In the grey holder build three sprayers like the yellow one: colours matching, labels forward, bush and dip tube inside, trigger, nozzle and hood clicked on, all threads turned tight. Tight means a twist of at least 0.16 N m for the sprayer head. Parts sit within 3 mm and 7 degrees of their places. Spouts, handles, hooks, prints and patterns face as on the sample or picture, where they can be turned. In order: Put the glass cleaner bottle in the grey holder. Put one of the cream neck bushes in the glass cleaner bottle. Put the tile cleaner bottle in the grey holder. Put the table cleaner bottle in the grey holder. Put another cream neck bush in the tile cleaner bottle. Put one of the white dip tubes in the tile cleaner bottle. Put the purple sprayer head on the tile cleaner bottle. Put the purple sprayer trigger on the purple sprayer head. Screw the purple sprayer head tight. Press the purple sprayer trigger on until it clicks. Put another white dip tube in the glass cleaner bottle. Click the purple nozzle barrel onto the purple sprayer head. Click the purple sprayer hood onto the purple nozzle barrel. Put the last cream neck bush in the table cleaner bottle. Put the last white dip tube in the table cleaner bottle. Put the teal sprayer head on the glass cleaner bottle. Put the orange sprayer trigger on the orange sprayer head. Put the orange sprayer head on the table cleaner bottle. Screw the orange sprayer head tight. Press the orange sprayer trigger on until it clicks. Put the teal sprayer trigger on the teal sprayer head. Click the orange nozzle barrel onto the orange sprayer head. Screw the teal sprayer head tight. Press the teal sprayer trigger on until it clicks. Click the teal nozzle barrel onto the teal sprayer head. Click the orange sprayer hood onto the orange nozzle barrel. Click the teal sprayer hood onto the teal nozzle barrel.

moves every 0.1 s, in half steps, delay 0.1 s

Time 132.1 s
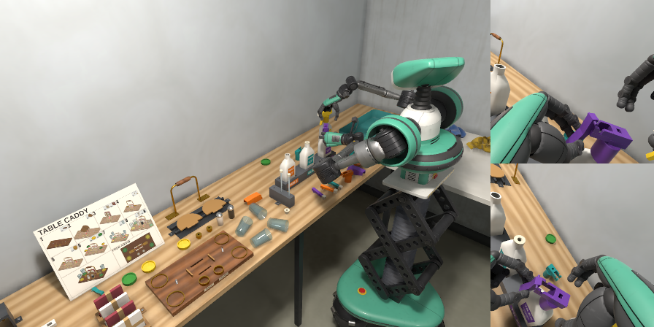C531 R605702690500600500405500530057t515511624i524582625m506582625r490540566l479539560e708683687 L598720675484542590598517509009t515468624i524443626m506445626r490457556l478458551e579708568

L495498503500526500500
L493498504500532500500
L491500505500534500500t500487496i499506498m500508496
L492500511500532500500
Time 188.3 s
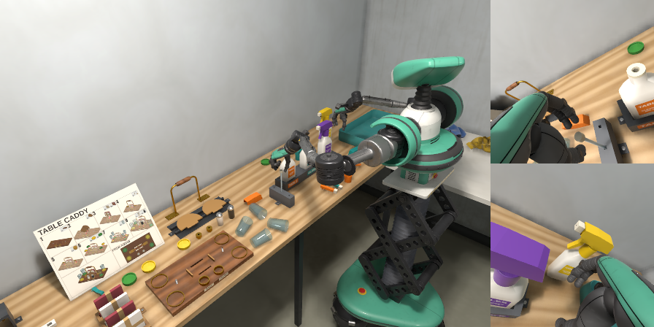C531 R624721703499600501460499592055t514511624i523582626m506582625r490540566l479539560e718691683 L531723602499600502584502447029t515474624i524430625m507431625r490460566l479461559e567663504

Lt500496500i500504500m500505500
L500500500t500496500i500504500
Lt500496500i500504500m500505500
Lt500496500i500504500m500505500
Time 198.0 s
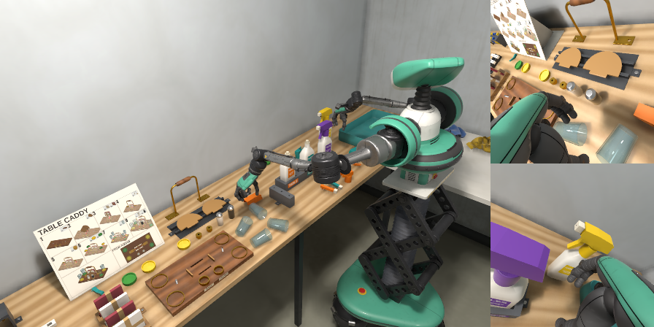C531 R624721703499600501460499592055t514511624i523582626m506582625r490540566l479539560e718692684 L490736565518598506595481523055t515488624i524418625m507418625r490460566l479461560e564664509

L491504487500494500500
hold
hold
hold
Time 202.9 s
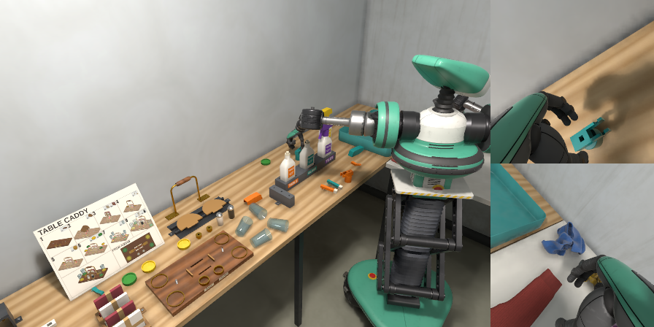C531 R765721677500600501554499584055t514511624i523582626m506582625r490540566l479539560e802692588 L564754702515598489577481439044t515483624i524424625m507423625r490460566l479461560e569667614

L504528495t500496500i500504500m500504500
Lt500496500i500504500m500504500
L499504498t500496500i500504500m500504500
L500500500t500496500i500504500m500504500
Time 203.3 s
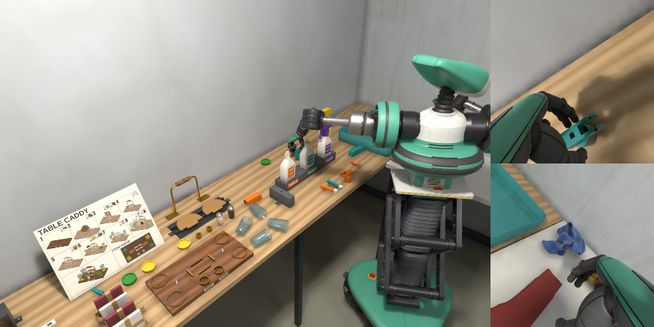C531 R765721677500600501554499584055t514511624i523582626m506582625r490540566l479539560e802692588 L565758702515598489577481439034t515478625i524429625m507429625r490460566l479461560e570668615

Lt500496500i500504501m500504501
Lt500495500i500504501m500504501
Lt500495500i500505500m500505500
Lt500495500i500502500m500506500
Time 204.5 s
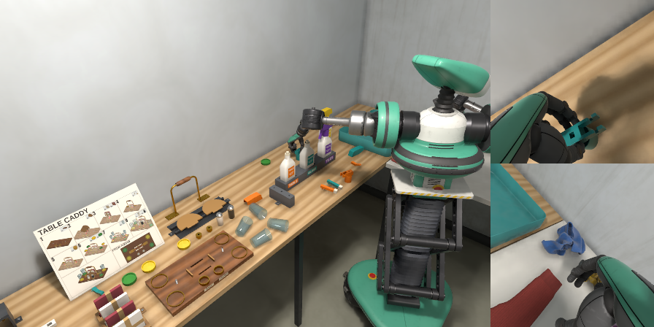C531 R765721677500600501554499584055t514511624i523582626m506582625r490540566l479539560e802692588 L565758702515598489577482439021t515472624i524436625m506434625r490460562l479460556e570668615

Lt501486496i499506498m500509496r500500497l500500498
Lt501484496i499507498m500510496l500499498
L500498500r500499497l500499498
L501478497500504500500t501486496i499506498l500499498
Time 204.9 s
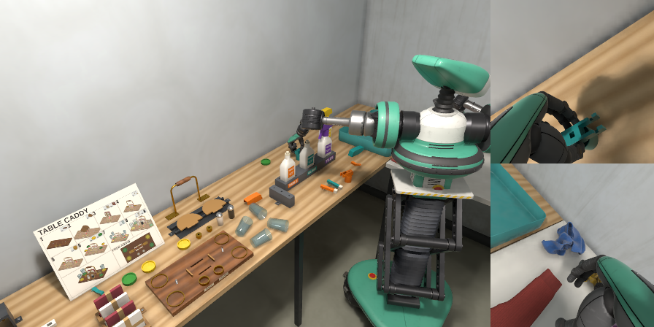C531 R765721677500600501554499584055t514511624i523582626m506582625r490540566l479539560e802692588 L565757702515598489577482439021t515471624i524436625m506434626r490460558l479460553e570668615

L501454497500512500500t500488497m500509497
L502434492500530500500t500491498i499505499m500506498r499499499l500499499
L506424486500550500500l500499499
L506422481500562500500t500489497i499506499r500499499
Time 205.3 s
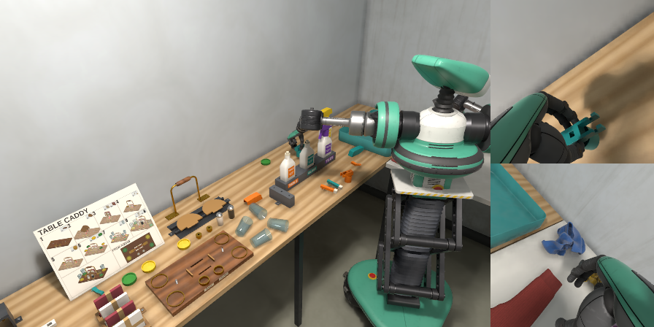C531 R765721677500600501554499584055t514511624i523582626m506582625r490540566l479539560e802692588 L565748700513598487567482428020t515471624i524436625m507436625r490459557l478459551e566666607

L505424479500566500500t501487496i499506498m499507497r500498499
L505428479500568500500t501486496i499507498m499508497
L507430478500568500500t501485496
L507428480499568498500
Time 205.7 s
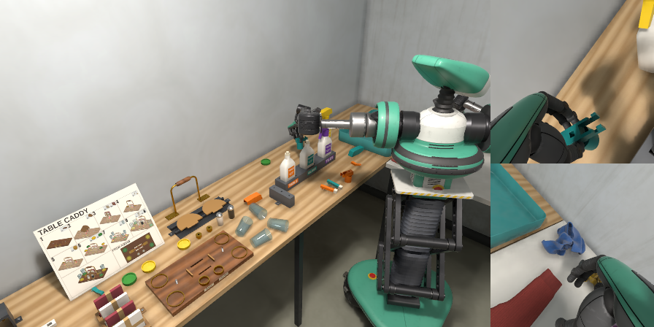C531 R765721677500600501554499584055t514511624i523582626m506582625r490540566l479539560e802692588 L566730695503598483520483404019t515471624i524436625m506436625r490457556l478458551e563665596

L507428478499570498500e498504479
L505428479500570500500e500506487
L505430479498568501500e502504495
L507428478498568501500e503498505
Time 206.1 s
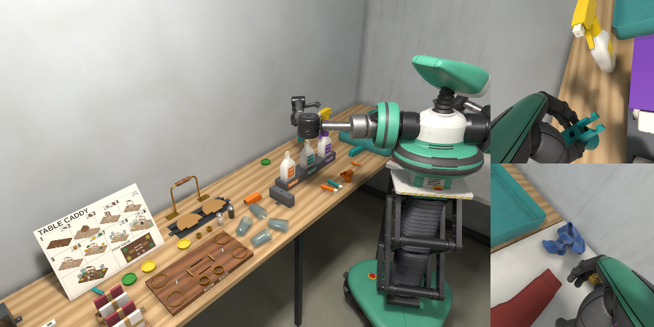C531 R765721677500600501554499584055t514511624i523582626m506582625r490540566l479539560e802692588 L567717691495599483477483404019t515470624i524436625m506436625r490457556l478458551e562665593

L507432478498568501500e504494512
L506438477499568498500e504494516
L507444476499568498500e504494520
L506454474498568501500
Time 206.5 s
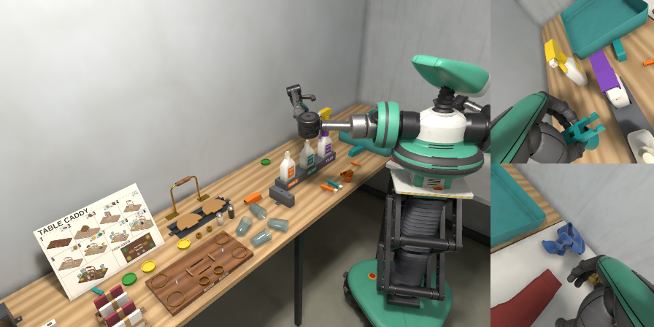C531 R765721677500600501554499584055t514511624i523582626m506582625r490540566l479539560e802692588 L568703686488598488435483426019t515470624i524436625m506436625r490457556l478458551e563664595

L505462472498568501500
L507470471498570501500
L506478469498568501500
L505486468498568501500
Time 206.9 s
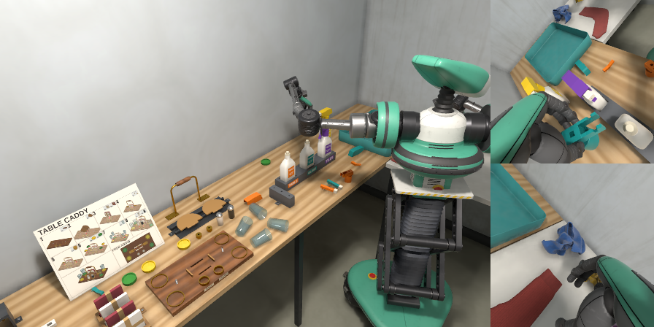C531 R765721677500600501554499584055t514511624i523582626m506582625r490540566l479539560e802692588 L569696681482598496407482467019t515470624i524436625m506436625r490457556l478458551e564663599

L507494467498568501500
L507500467498568501500
L508508464498568501500
L507516462498568501500
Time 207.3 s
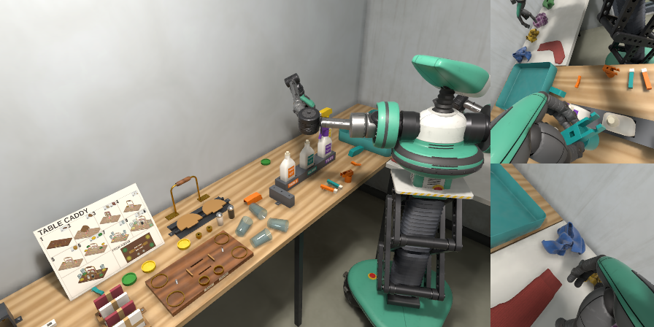C531 R765721677500600501554499584055t514511624i523582626m506582625r490540566l479539560e802692588 L570695674481598505403481515019t515470624i524436625m506436625r490457556l478458551e564663600

L506522460497566499500
L505526463497564499500
L504526466500558500500
L504520473500546500500
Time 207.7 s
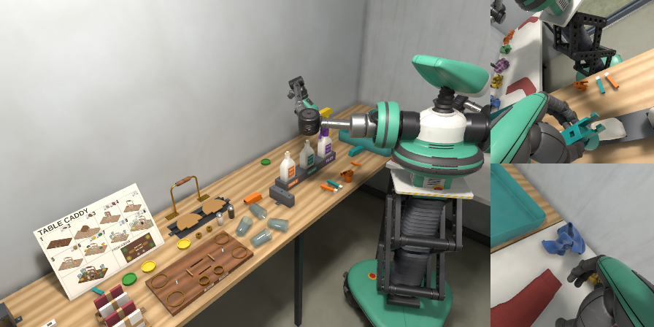C531 R765721677500600501554499584055t514511624i523582626m506582625r490540566l479539560e802692588 L572700666485598513421481558019t515470624i524436625m506436625r490457556l478458551e563663597

L504512482498530501500
L502506492498514501500
L501502497500504500500
Lt500486496i499508498
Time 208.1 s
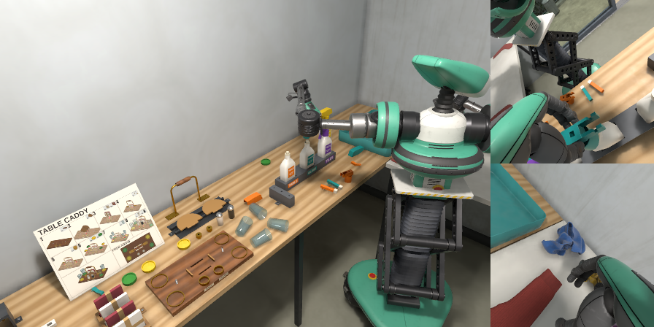C531 R765721677500600501554499584055t514511624i523582626m506582625r490540566l479539560e802692588 L573702663487598515434480572019t515470624i524436625m506436625r490457556l478458551e563663596

hold
L500498500499500498500
Re500498500 L499502503494498494500e502488508
L500508504488496491500
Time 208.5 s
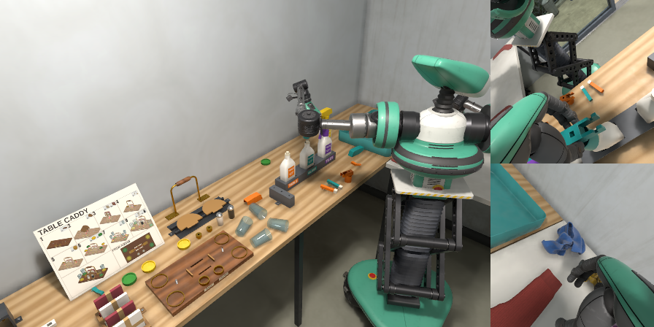C531 R765721677500600501554499584055t514511624i523582626m506582625r490540566l479539560e802692588 L573702663489598514433482572019t515470624i524437626m506435625r490457556l478458551e563662597

Re500500500 L500514504485494490500e506486520
L500518504487494489500e505494518
L501526502490494490500e503498514
L500526500e503502505
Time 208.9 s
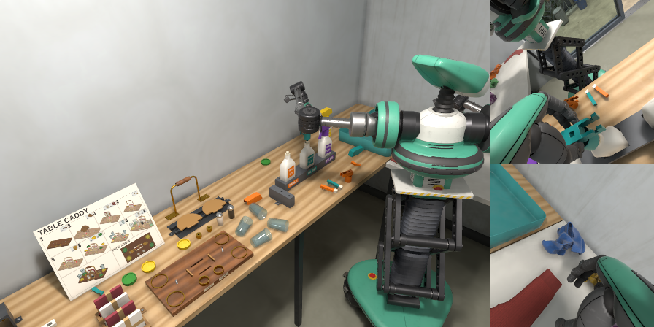C531 R765721677500600501554499584055t514511624i523582626m506582625r490540566l479539560e802691588 L573705664496600505430494571019t515470624i524437626m506435625r490457556l478458551e564661601

L499522498e502500499
L499522498
L500520500
L500522500
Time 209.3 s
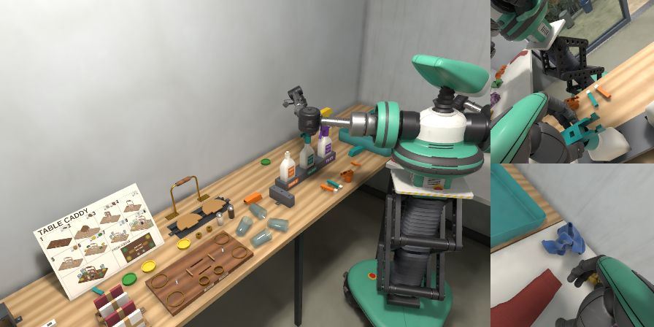C531 R765721677500600501554499584055t514511624i523582626m506582625r490540566l479539560e802691588 L573710664497600505429495570019t515470624i524437626m506435625r490457556l478458551e564661600

L500516500
hold
hold
hold
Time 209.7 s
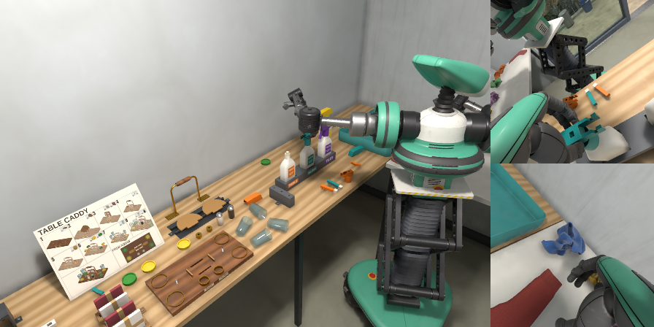C531 R765721677500600501554499584055t514511624i523582626m506582625r490540566l479539560e802691588 L573712664497600504429495570019t515471624i524437626m506436625r490457556l478458551e564661601

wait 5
L501502502t500488497i499506498m500506498
L501500502t500496499i499502499m500502499
Lt500501500i500499500m500499500
L500498500t500501500
L502480499500498500500t500502500i500498500m500498500
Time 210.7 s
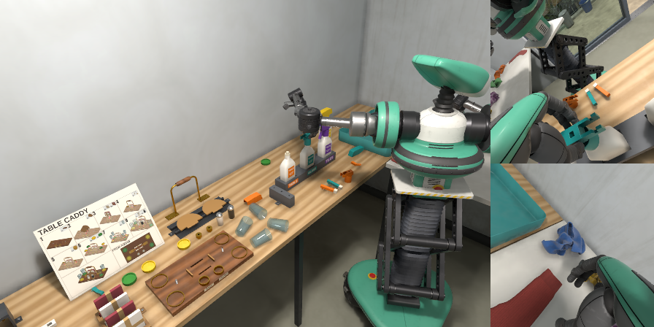C531 R765721677500600501554499584055t514511624i523582626m506582625r490540566l479539560e802691588 L573712664497600504429495570022t515472624i524436625m506435625r490457556l478458551e564661601

L504460500500494500500t500502500i500497500m500498500
Re500502500 L517452502502474499500t500505500i500494500m500495500r500501501l500500501e496502488
L531458504503454496500t500510500i500489500m500490500r500502504l500502504
L539464504504440495500r500501503l500501503
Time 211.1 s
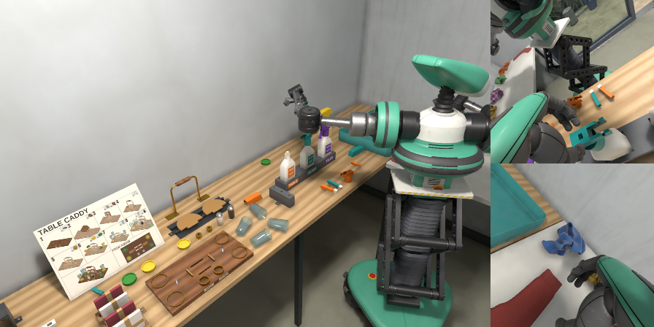C531 R765721677500600501554499584055t514511624i523582626m506582625r490540566l479539560e802692588 L577704664498600505418495556033t514477624i524429626m506429625r490458557l478459552e563661598

L540468503505434497500r500502506l500501504
L543468504505432497500r500501504
L546468505505432497500r500500504l501502504
L546468505507432496500r500499503
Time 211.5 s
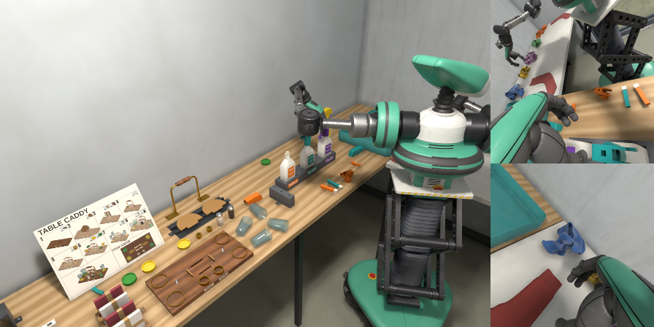C531 R765721677500600501554499584055t514511624i523582626m506582625r490540566l479539560e802692588 L584698665497600507402496518045t514483624i524423625m506423625r490460562l478460556e562659587

L546468505508432498500r500500502l501501503
L544468506507432501500r500500502e500494450
L544470506507434501500r500501501e501498452
L545476508507434501500r500501501
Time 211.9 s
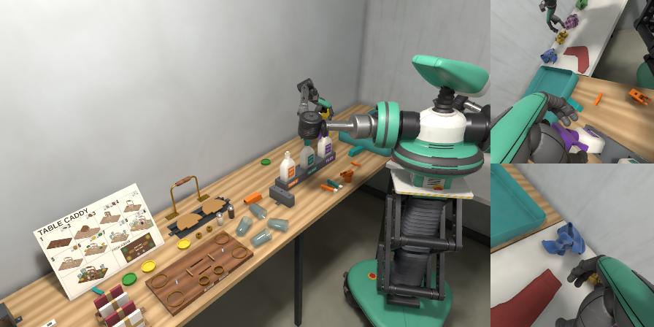C531 R765721677500600501554499584055t514511624i523582626m506582625r490540566l479539560e802692588 L594691667493599509405496469045t514483624i524423625m506423625r490459565l479461559e562658577

L544484506507432501500
L544492506505432502500
L542496507506432503500
L540504508505432504500
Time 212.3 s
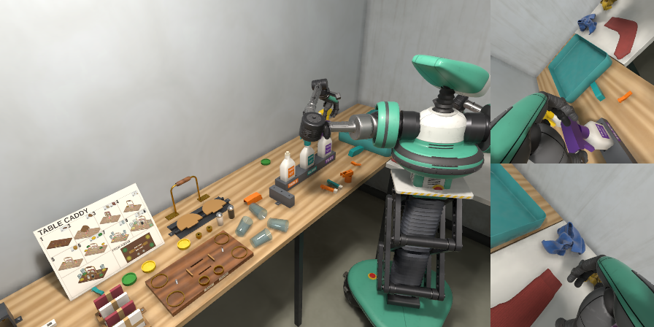C531 R765721677500600501554499584055t514511624i523582626m506582625r490540566l479539560e802692588 L602688668487599509431497428045t514484624i524423625m506423625r490460566l479461559e563654571

L540512506505432504500
L540522506502434504500e497494540
L539528509503432505500e495504566
L537536510503432505500e498516590
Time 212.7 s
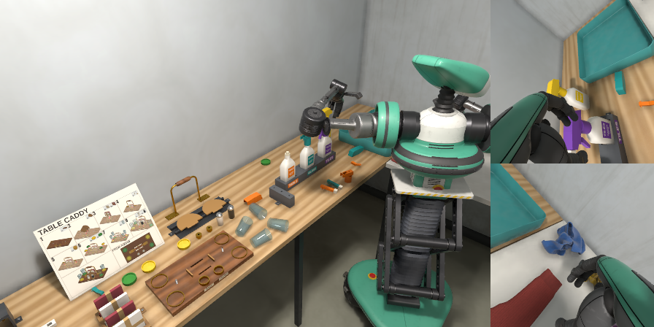C531 R765721677500600501554499584055t514511624i523582626m506582625r490540566l479539560e802692588 L611692669481598503473498404045t514484624i524423625m506423625r490460566l479461559e562652579

L537542510503432505500e505534611
L534550509501432506500
L532560508501432506500
L532566508499432507500
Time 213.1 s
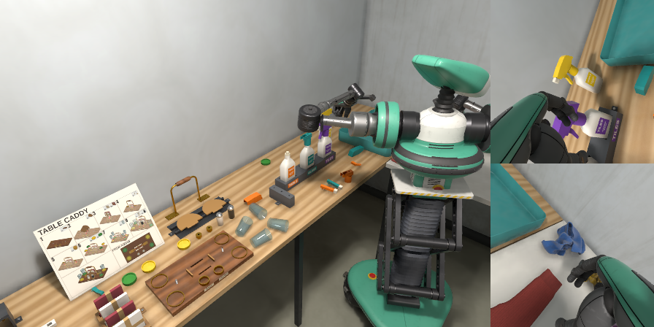C531 R765721677500600501554499584055t514511624i523582626m506582625r490540566l479539560e802692588 L618701671478597494522499402045t514484624i524423625m506423625r490460566l479461559e565661603

L531566506497434506500e553572612
L526554506496446505500e547546584
L521540505497460504500e537500560
L514534501497466504500e530474547
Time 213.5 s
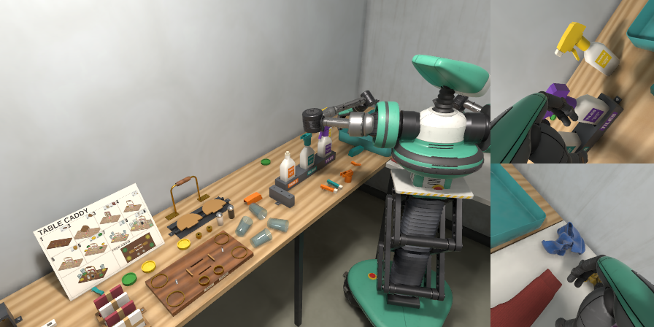C531 R765721677500600501554499584055t514511624i523582626m506582625r490540566l479539560e802692588 L624713672480597484560499420045t514484624i524423625m506423625r490460566l479461559e574670621

L513530502497468504500e531466545
L518542504497458504500e539468552
L523558506496444505500e554476562
L527566508495436503500e563492562
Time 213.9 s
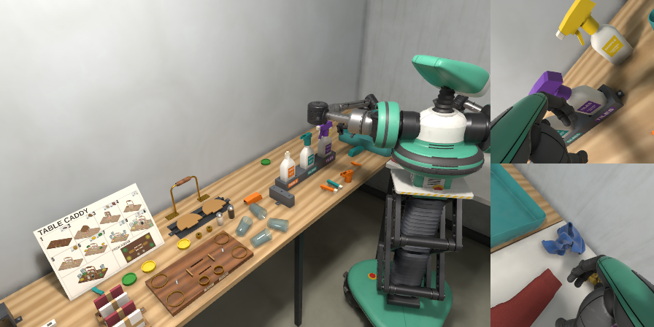C531 R765721677500600501554499584055t514511624i523582626m506582625r490540566l479539560e802692588 L629723673485596476584499445045t514484624i524423625m506423625r490460566l479461559e582664632

L529568507495434503500e567500557
L529568507495434503500e569498552
L528568505494432501500e568496545
L528566505494432501500e560510536
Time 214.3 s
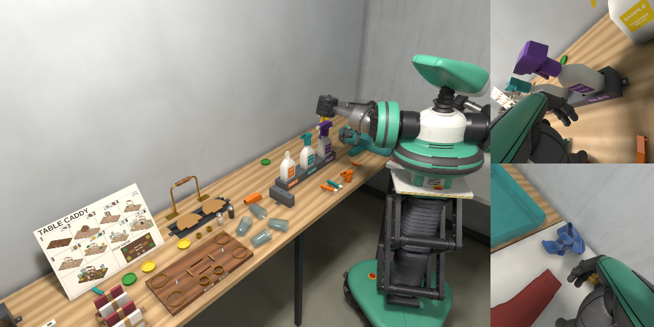C531 R765721677500600501554499584055t514511624i523582626m506582625r490540566l479539560e802692588 L635738674498594467600499491045t514484624i524423625m506423625r490460566l479461559e596663644

L528566505495434498500e547530525
L525566505495436498500
L523560506495440498500
L520548503496452497500
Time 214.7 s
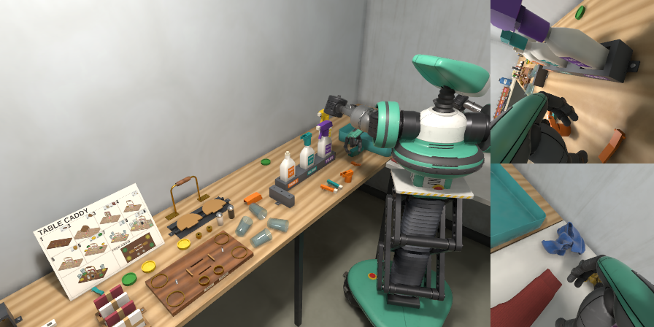C531 R765721677500600501554499584055t514511624i523582626m506582625r490540566l479539560e802691588 L641750676512593465595500533045t514484624i524423625m506423625r490460566l479461559e606671648

L514534501499466498500
L507518501499480498500
L502506499
L500500500
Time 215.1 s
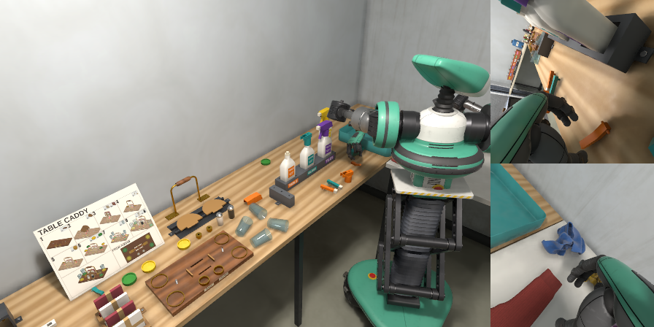C531 R765721677500600501554499584055t514511624i523582626m506582625r490540566l479539560e802691588 L644757676521592467585499553045t514484624i524423625m506423625r490460566l479461559e607675648

hold
Lt501499500i500501500m500501500
L501510497t501495500i500505500m500505500
L502524492502502499500
L505534488t500495500i500505500m500505500
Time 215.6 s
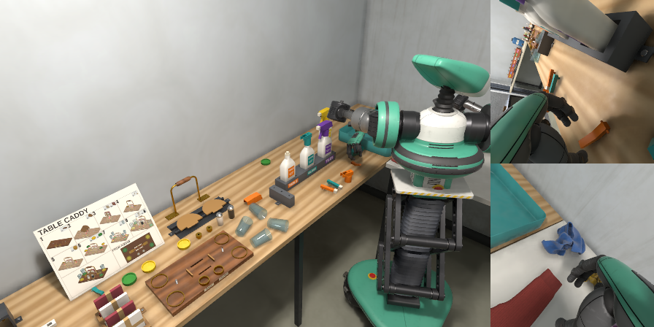C531 R765721677500600501554499584055t514511624i523582626m506582625r490540566l479539560e802691588 L644758676521592467585499552040t515481624i524426626m506426625r490460566l479461559e608676648

L507536487500502500500t500496500i500505500m500505500
L507534487i500505500m500505500
L507528487t500497500i500506500m500505500
L503516494t500496500i500506500m500505500
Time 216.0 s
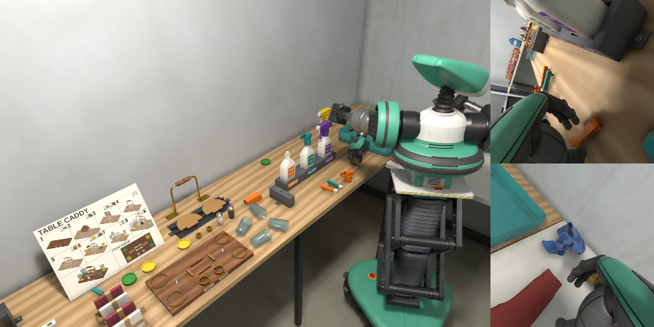C531 R765721677500600501554499584055t514511624i523582626m506582625r490540566l479539560e802691588 L645765673521592467586499551029t515477624i524432626m506432625r490460566l479461559e609680648

L501506497i500506500m500505500
Lt500496500i500506500m500505500
Lt500496500i500506500m500505500
Lt500496500i500506500m500505500
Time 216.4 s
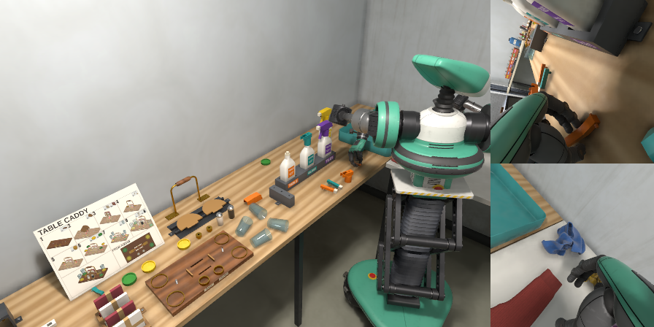C531 R765721677500600501554499584055t514511624i523582626m506582625r490540566l479539560e802691588 L646767673521592467586499551017t516472624i524440626m506439625r490460566l479461559e610680648

Lt499496500i500506500m500505500
Lt499496500i500506500m500505500
Lt499500500i500504499m500505500
Lt500497499m500501499
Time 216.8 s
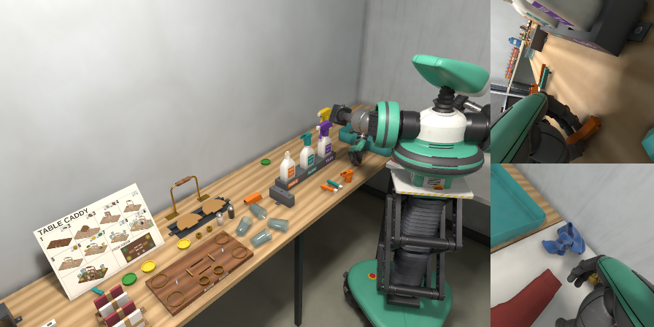C531 R765721677500600501554499584055t514511624i523582626m506582625r490540566l479539560e802691588 L646767673521592467586499551011t515470625i524444626m506443626r490460566l479461559e609680648

Lt501490497i499505498m500503498r500500499l500500499
Lt502484496i498506498m500504498r500500497l501500497
L503486501503504501500m500505498
L505464502503506501500r500500497e493474504
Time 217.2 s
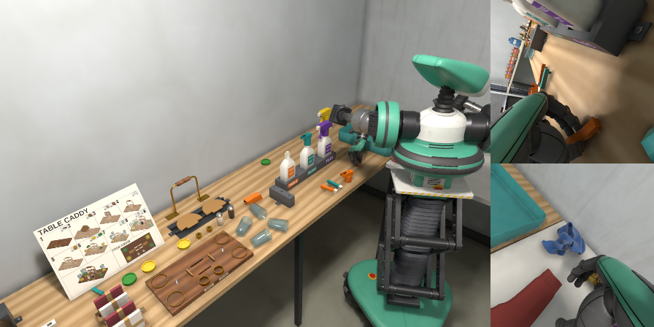C531 R765721677500600501554499584055t514511624i523582626m506582625r490540566l479539560e802692588 L646767673521592467586499551009t515469624i524445626m506444625r490460564l479461557e609680648

L518446508509520504500t502488497i498508497m499506497r500500497l501500498
L531438515516538509500l500500498
L542438518524552510500r500500497l500500498
L546442518527558508500t502487496r500500497l500500498
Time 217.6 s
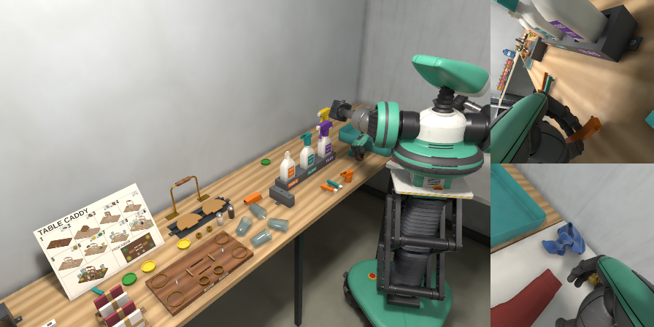C531 R765721677500600501554499584055t514511624i523582626m506582625r490540566l479539560e802692588 L650756675511596473594499533009t515469624i523445626m506444625r490460561l479461555e611672650

L546444518528558505500l500499498
L544444519528558501500t502485495i499508497m500506497r500499498l500499498e515454508
L543446520529560498500t502483495i498509497m500507497r500499498
L542446518528560497500t502482494i498510496m500508496l500499499
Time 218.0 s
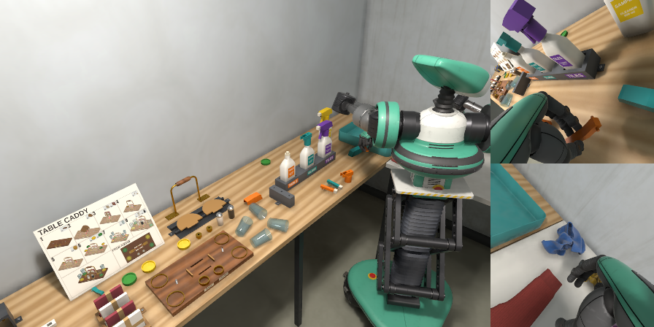C531 R765721677500600501554499584055t514511624i523582626m506582625r490540566l479539560e802692588 L660743681499600494599500485009t515468624i524445626m506444625r490460558l479460552e614662651

L542446518528558492500r499499499l500499499
L540446519526558489500
L539448522525558487500r500499499l500499499e465462485
L539448522525558482500t503483495i498509497r500498499e457466480
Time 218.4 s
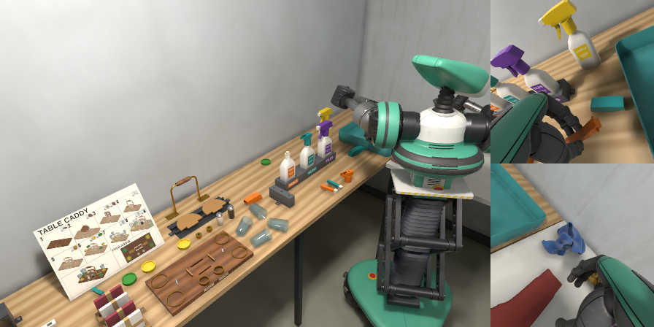C531 R765721677500600501554499584055t514511624i523582626m506582625r490540566l479539560e802692588 L668732685506599510586500449008t515468624i524446626m507444625r490459557l478459551e609655649

L539446522522558481500t502488496i499507497m499506497e446472475
L537446523520560478500t502486496i498508497e440484469
L536448524517560477500t502484495m499507497e433494463
L534448525515558474500t502482494i497509496e433498459
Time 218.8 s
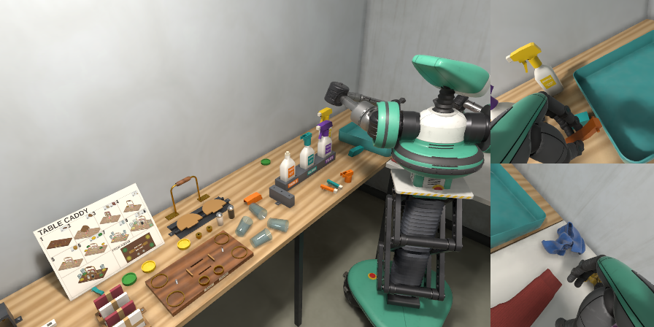C531 R765721677500600501554499584055t514511624i523582626m506582625r490540566l479539560e802692588 L677721690525595519557501418009t515469624i524446626m506444625r490457556l478458551e598651643

L534452525511556474500m500508496
L532454526506552474500
L526462523505542479500
L518472517505530484500
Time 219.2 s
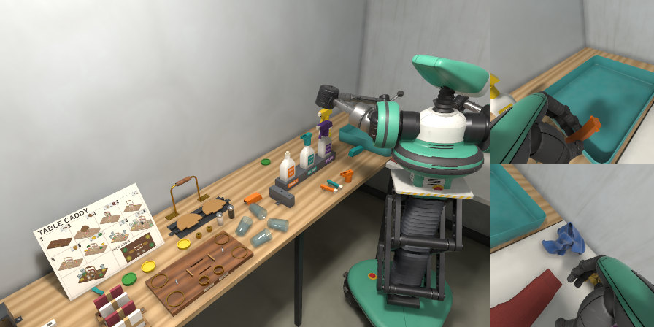C531 R765721677500600501554499584055t514511624i523582626m506582625r490540566l479539560e802692588 L685711695547588511521501402008t515468624i523445625m507444625r490457556l478458551e588652636

L510484510503516489500
L502494504499506494500t502486496i499508498m499506497
Lt502488497i499507498m499505498
L500500500
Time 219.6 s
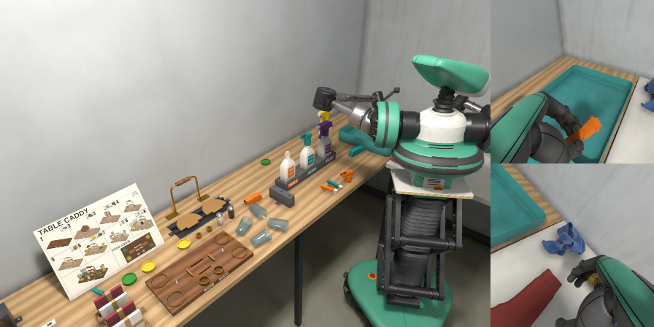C531 R765721677500600501554499584055t514511624i523582626m506582625r490540566l479539560e802692588 L687708696553584507510502400009t515468624i524445626m506444625r490457556l478458551e586652635

hold
Lt502487496 B499502503
B496505511
B492509521
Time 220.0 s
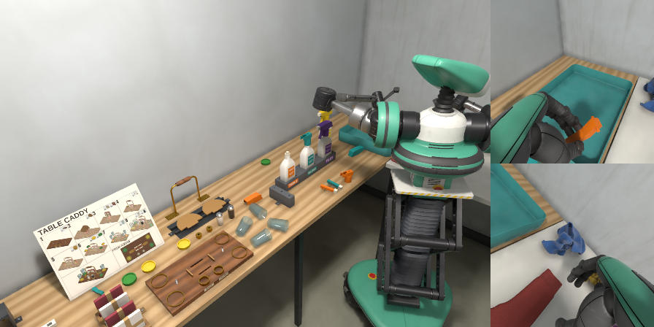C531 R764721677500600501553499585055t514511624i523582626m506582625r490540566l479539560e801692589 L686708696553584507511501401009t515469624i524445626m506444625r490457556l478458551e585652634

B488514531
B485519541
B481523550
B477525558
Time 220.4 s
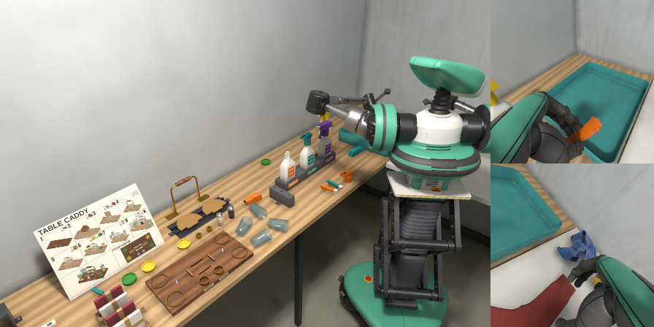C531 R745721681500600501545499589055t514511624i523582626m506582625r490540566l479539560e788692597 L665708692552584512521501402009t515469624i524445626m506444625r490457556l478458551e569652617

B474528565
B473531571
B471533576
B469534580
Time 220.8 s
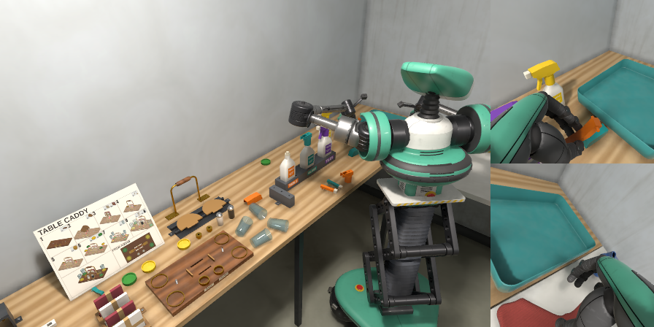C531 R707721681500600501526499596055t514511624i523582626m506582625r490540566l479539560e764692608 L626708676549584522539501408009t515469624i524445626m506444625r490457556l478458551e545652583

B467535582
B467536583
B467536583
B468535582
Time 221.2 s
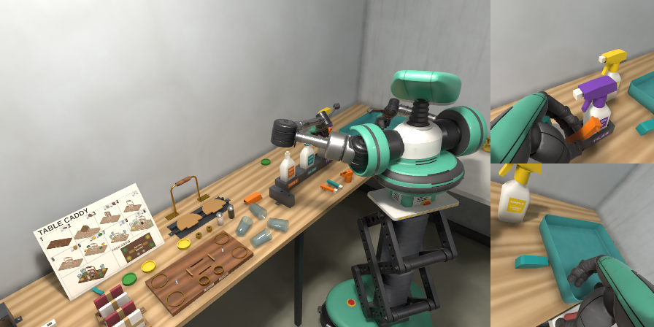C531 R660721672500600501503499600055t514511624i523582626m506582625r490540566l479539560e734692615 L583708648542584533560501420009t515469624i524445626m506444625r490457556l478458551e527652537

B469533578
B471532574
B474530569
B476527562
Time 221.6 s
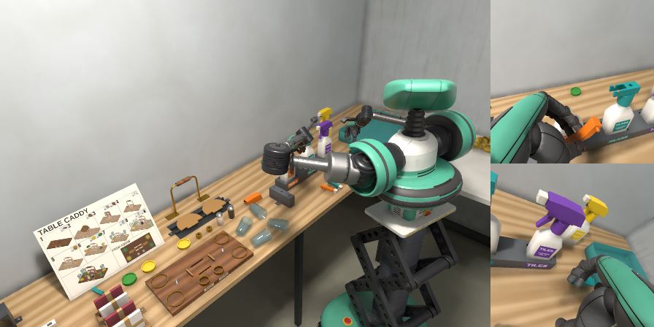C531 R620721652500600501480499598055t514511624i523582626m506582625r490540566l479539560e705692614 L550708612534584542577501436009t515469624i524445626m506444625r490457556l478458551e521652493

B479524554
B482521546
B486517538
B490512528
